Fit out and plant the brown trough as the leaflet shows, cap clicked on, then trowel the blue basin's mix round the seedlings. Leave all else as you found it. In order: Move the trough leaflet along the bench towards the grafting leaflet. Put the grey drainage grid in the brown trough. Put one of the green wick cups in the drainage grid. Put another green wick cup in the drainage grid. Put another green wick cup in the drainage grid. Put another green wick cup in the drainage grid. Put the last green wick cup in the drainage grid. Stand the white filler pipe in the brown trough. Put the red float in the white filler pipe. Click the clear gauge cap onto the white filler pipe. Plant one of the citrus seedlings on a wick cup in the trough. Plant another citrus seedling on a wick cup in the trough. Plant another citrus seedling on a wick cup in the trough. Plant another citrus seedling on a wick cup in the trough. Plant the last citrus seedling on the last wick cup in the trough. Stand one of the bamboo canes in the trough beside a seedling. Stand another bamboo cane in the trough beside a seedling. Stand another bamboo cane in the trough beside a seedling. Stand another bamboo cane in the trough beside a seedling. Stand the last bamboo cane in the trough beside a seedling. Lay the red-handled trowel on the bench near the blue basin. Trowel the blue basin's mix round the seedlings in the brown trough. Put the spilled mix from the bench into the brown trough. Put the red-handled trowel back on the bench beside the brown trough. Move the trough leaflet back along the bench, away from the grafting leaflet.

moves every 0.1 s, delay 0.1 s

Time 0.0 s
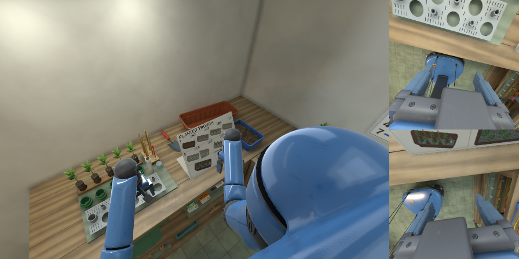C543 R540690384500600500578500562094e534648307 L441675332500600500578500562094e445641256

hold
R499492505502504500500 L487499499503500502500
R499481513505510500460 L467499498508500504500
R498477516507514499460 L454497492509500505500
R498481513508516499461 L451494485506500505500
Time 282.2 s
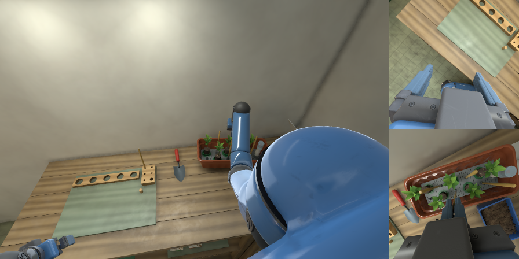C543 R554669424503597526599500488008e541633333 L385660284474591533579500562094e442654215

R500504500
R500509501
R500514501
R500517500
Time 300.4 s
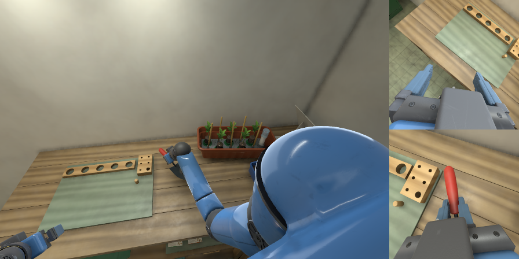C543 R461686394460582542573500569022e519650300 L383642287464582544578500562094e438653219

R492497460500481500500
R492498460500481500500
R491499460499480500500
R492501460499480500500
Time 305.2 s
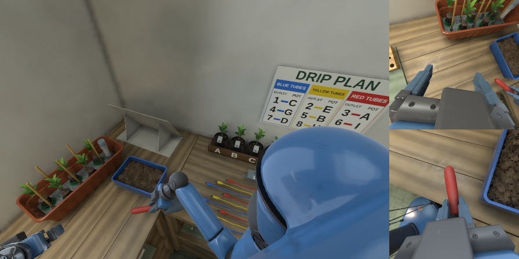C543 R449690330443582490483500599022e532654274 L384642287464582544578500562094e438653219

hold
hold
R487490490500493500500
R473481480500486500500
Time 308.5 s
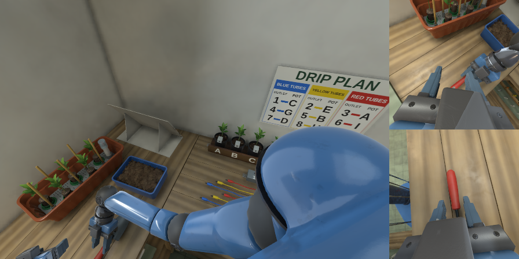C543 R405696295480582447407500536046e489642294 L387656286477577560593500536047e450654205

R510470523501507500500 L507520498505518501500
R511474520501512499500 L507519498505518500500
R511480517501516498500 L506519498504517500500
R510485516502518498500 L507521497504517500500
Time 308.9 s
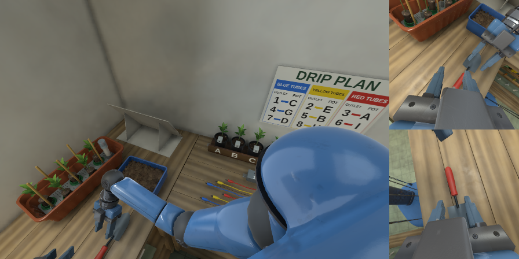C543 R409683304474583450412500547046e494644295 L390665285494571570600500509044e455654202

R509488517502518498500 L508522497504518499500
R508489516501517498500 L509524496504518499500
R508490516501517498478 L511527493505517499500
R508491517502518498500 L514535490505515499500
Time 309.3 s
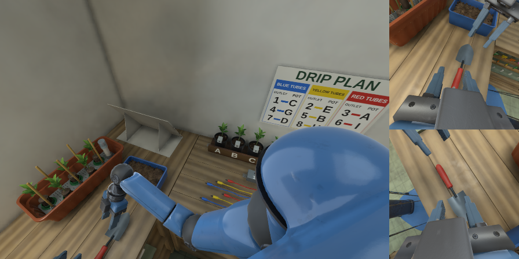C543 R413677312464585461428500569046e500647294 L394675284514567573598499482044e454654204

R508492516502518498500 L515539490504512500500
R508492516501518497500 L510525494502507500500
R508492517501518497500
R508493517501517497500
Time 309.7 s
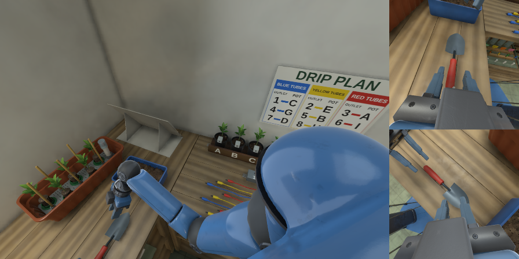C543 R417673319458587474450501586023e505648293 L399689280528561574593500464044e456654204

R508494516501517497500
R509495516501518497500
R509495516501518497500 L500500499
R509495515500518497500
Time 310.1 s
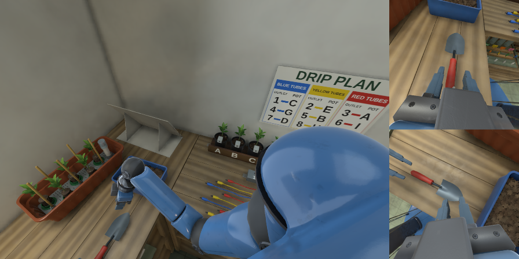C543 R421670327457589488475502597024e507649292 L399690280528562573593500464044e456654204

R509495514500518496500
R508497514500517496500
R508497513500517497500
R508497512500517497500
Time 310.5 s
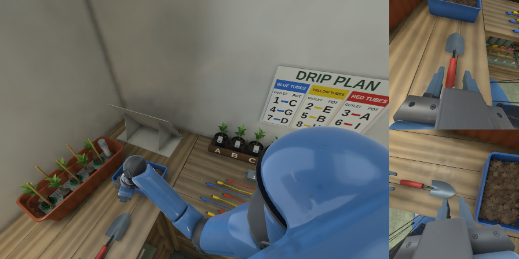C543 R425668333460592499503502600024e507649292 L399690280528562573593500464044e456654204

R508497511500518497500
R509498510500518497500
R509499510500517497500
R509499509500517497500
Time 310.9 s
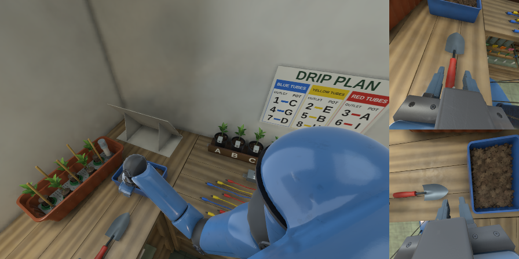C543 R429667338465593509530502595024e507649292 L399690280528562573593500464044e456654204

R509499508499518497500
R509500508499518497500
R509500507499518497500
R509501506499518497500
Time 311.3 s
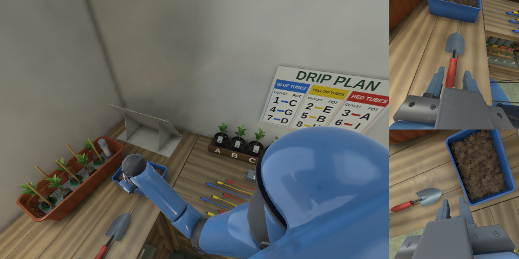C543 R433667342473595517555501583024e506649292 L399690280528562573593500464044e456654204

R509502506499518498500
R510502505499517498500
R510502505499517498500
R509503506499518499500
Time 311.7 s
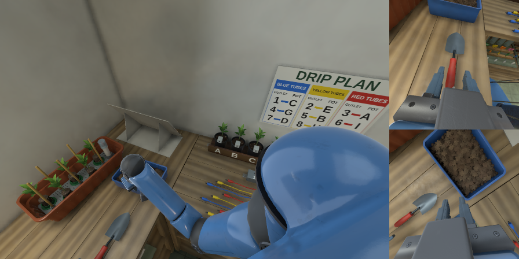C543 R437668345482596521576500565024e506649292 L399690280528562573593500464044e456654204

R509504506499518499500
R510505506499518499500
R510505506499518499500
R509506507498518500500
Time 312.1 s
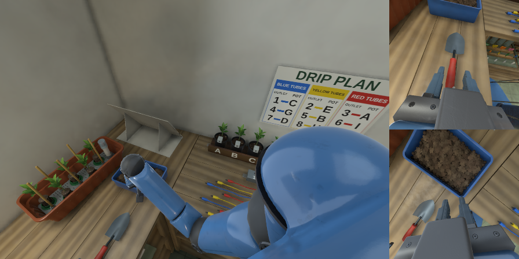C543 R441670348490597524591499541024e506649293 L399690280528562573593500464044e456654204

R508506508498518500500
R509507508499518500500
R509507509499518500500
R509508509498517500500
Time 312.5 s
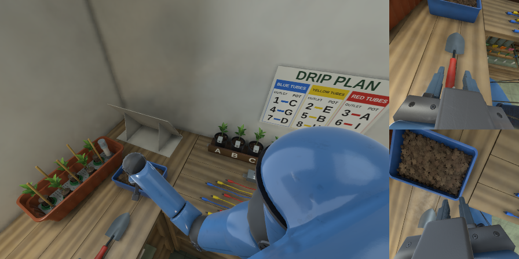C543 R445673351497597523599500514024e506648294 L399690280528562573593500464044e456654204

R509508509498517501500
R509509509498518501500
R510510510497518500500
R510513510497518500500
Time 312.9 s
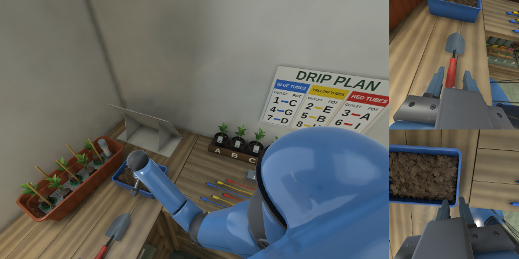C543 R449677355502598521599501487024e506648296 L399690280528562573593500464044e456654204

R509515510498516500500
R505509506499510500500
R501502502
hold
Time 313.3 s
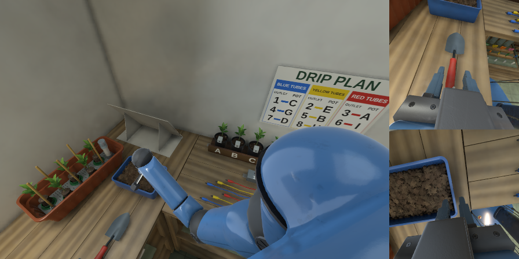C543 R453682359506599516593500464024e506647298 L399690280528562573593500464044e456654204

hold
R500508505500499500500 L503507509
R501517510500498500500 L506514518
R501519510 L506516520501500500500
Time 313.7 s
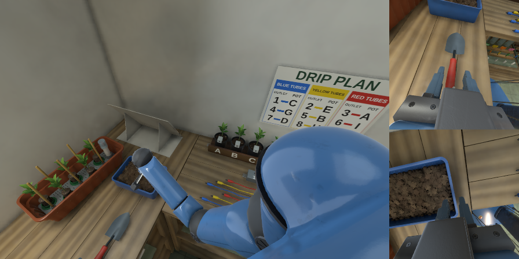C543 R452683360506599516594500465024e506647299 L400691282528562573593500464044e455654204

R501518507 L506516519
R501517504 L506515516
R501517502 L505513513500499500500
R501517502 L504512510
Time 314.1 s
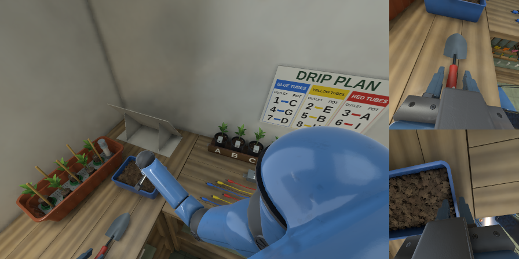C543 R453692363506599516594500466024e506647299 L403698290528561574593500464044e453654204

R501517503 L503511508
R501517503 L502511508
R501516503 L502510507
R501510501 L502506504
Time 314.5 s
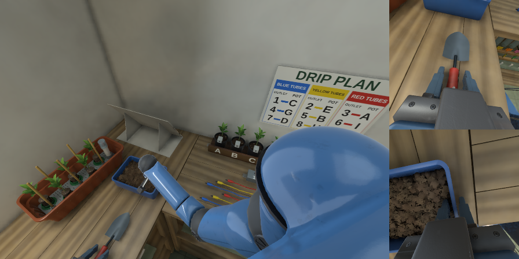C543 R453700365506599516594500466024e507647299 L404704294528561574594500465044e452654205

R500503500
hold
R500499500500500501476 L500500499500500500460
L500500500500500500460
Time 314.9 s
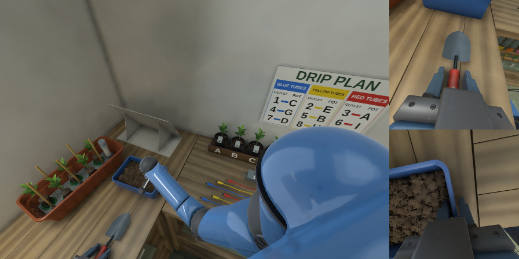C543 R454702365506599516594500466024e507647299 L404705295528561574594500465044e451654205

L500500500500500500460
hold
L501499500500500500460
L501499500500500500473
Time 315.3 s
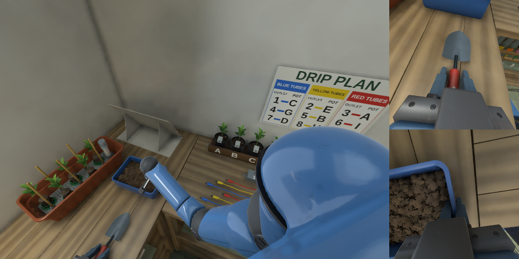C543 R454702365505599516594501466007e507647299 L404705295528561574594500465027e451654205

hold
L500500500
hold
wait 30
L500490500
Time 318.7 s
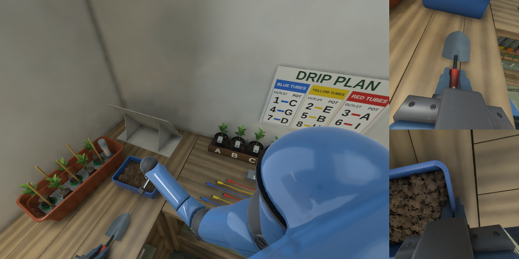C543 R453702365505599516594501466007e507647299 L405705295528561574594500465022e451654205

L500478501
L498468506499499500500
L495463513498498500500
L491461523497497500500
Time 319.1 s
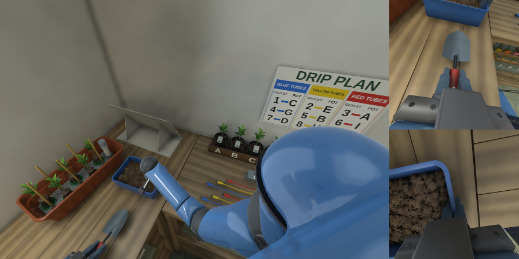C543 R453702365505599516594501466007e507647299 L404695297527562573594500466022e452654204

L489461530495495499500
L487461534494494498500
R500499499 L486462536495494498500
R500490499 L486463536495494499500
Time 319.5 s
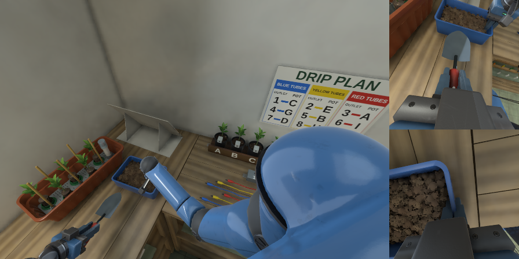C543 R454702365505599516594501466007e507647299 L399678311522568570596496474022e443654212

R500480500500499499500 L487464536494494499500
R499471501501496500500 L487464536494494498500
R499469501501493501500 L486464535494494498500
R497470502501488501500 L486463536494493498500
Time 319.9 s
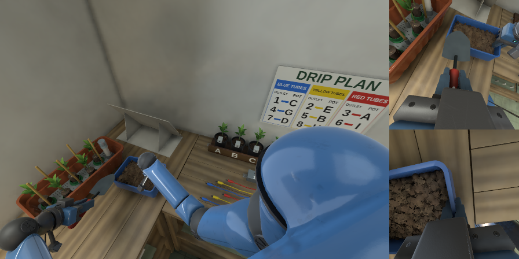C543 R454694364508598515595497470009e506647299 L393662327517574565598491484022e430650228

R496474503500485501500 L487464536495494498500
R496480504500483500500 L488464536496495498500
R496484505501483500500 L488466533496496499500
R495486506501483501500 L493478520498497500500
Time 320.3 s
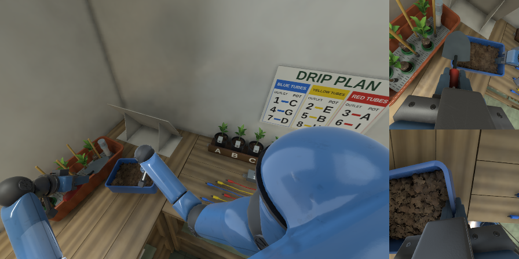C543 R453685366507598516600494494009e504646302 L387646344514579560599487493022e419640248

R493487507501483501500
R493488507501483501500 L501498498501500500500
R492488507500483501500
R492489509500483501500
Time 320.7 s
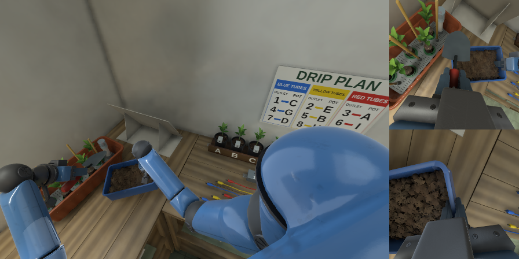C543 R450681370506598518597490521009e502644304 L385643347513579560599487495022e417635254

R491490511500484502500
R490491511500484501500
R489491512501483501500
R487492514501483501500
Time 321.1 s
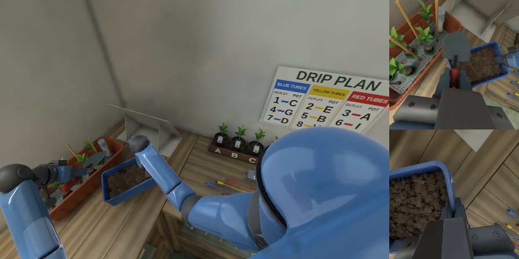C543 R446677375503598520588487546009e499641307 L385643347513579560599487495022e417635254

R486491516500483501500
R483489519500484501500
R482488521500487501500
R488490513500493502500
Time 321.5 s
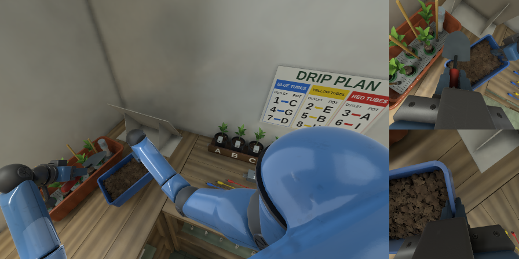C543 R439674383500597523573484567009e494636313 L385643347513579560599487495022e416635254

hold
hold
R501497498
R500497498498500502500
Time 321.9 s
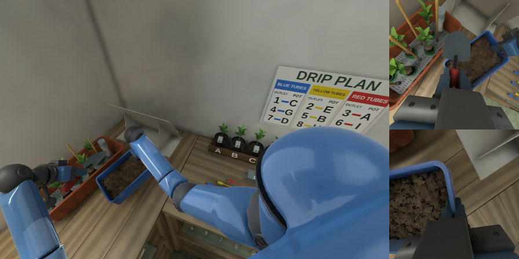C543 R437673386499597524570483569009e492634316 L386643347514579560599487495022e417635254

R500497499
hold
hold
hold
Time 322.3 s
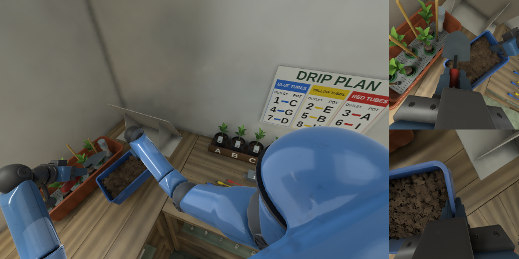C543 R437673386500597523570484569009e492634316 L386643347513579560599487495022e417635254

L501498498
hold
hold
hold
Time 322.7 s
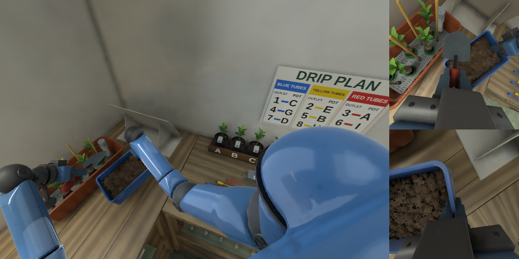C543 R437673386500597523570484569009e492634316 L385643347513579560599487495022e416635254

hold
R500498498 L501500499
R500504498e500507502 L501505499e500507501
R500513498e500516502 L501514499e500516501
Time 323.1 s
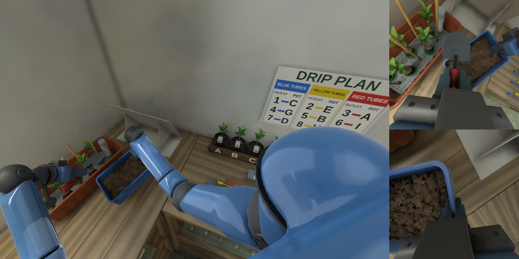C543 R437674386500597523570484569009e492633316 L386643347513579560599487495022e417635254

R500518499e501520502 L500519499e500521501
R500518499e500520502 L500519500e500520500
R500513499e500517502 L500515499e500517501
R500505498e501510502 L501507499e500510501
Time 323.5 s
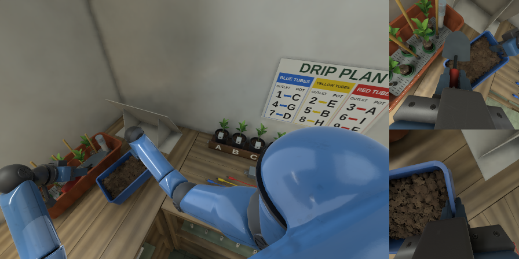C543 R437674386500597523570484569009e492633316 L386643347514579560599487495022e417634253

R500498498498500503500
hold
L501499498
hold
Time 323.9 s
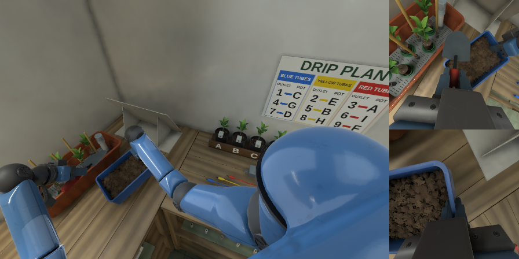C543 R437673386499597523570484569009e492634316 L385643347513579560599487495022e416635254

hold
hold
hold
hold
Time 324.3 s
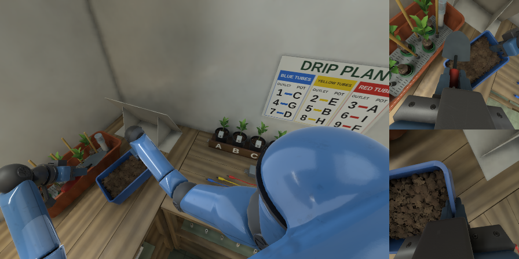C543 R437673386499597523570484569009e492634316 L386643347513579560599487495022e417635254

hold
hold
hold
hold
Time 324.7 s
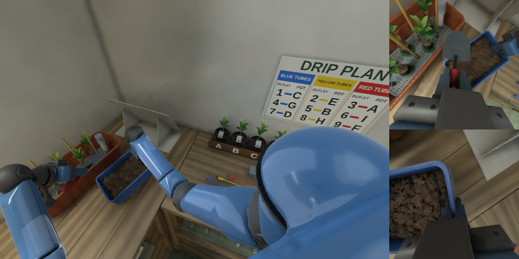C543 R437673386499597523570484569009e492634316 L385643347513579560599487495022e416635254

hold
hold
hold
hold
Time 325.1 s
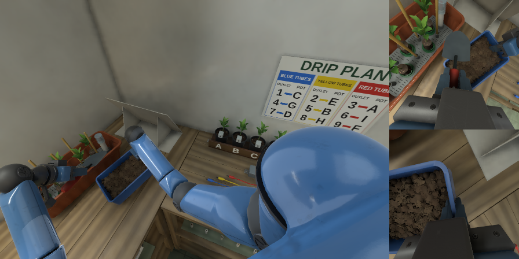C543 R437673386499597523570484569009e492634316 L385643347513579560599487495022e416635254

hold
hold
R490497510498495502500
R481497522498490502500
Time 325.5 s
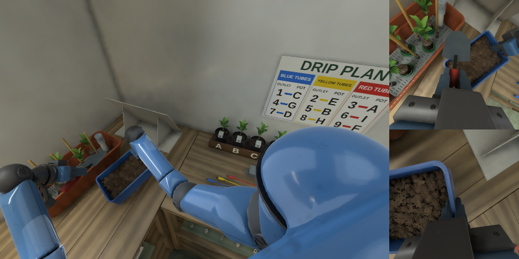C543 R437673386499597523569484570009e492634316 L385643347513579560599487495022e416635254

R478498526499488502500
R478502525499486502500
R478505524499487502500
R480506522499489502500
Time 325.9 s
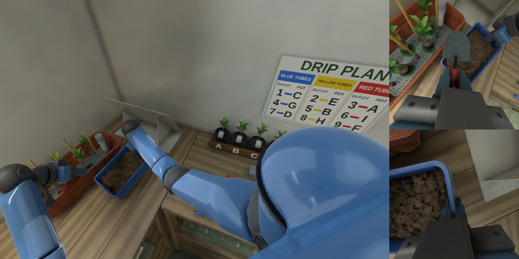C543 R427675398495597523554483582009e485623325 L386643347513579560599487495022e417635253

R489503512499494502500
R497498502
hold
L501498499
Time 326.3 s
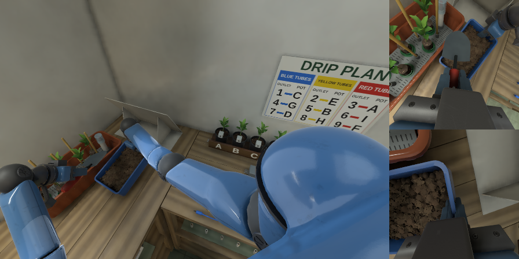C543 R423677403493597523548483586008e481613331 L386643347514579560599487495022e417635254

hold
hold
hold
hold
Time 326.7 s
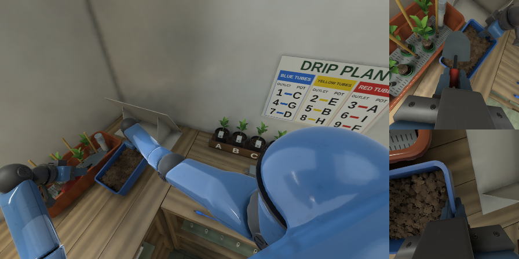C543 R423677403493597523548483586008e481613330 L385643347513579560599487495022e417635254

hold
hold
hold
hold
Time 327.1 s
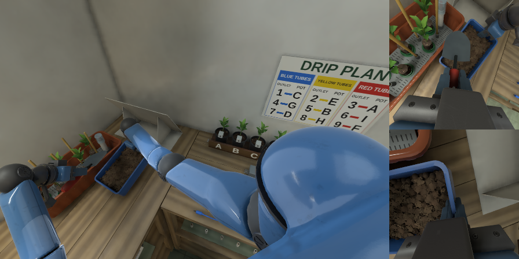C543 R423677403493597523548483586008e480613331 L385643347513579560599487495022e416635254

hold
hold
hold
hold
